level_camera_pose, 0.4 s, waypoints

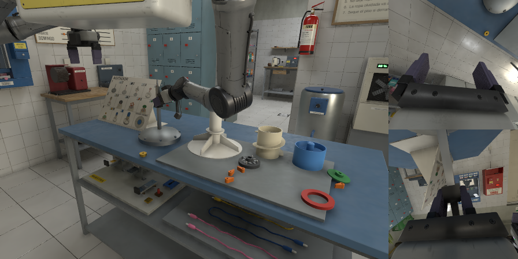R -166 216 1023, -74 45 50, -56 0 -83, 29. L -418 28 887, 0 100 0, 96 0 -29, 94. Base. Camera 404, 0 33 95, 100 -1 0
R459554506426545550444500417029 L396507472500600500596500471094 B500500500

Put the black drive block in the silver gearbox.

R459575506426545550444500417025
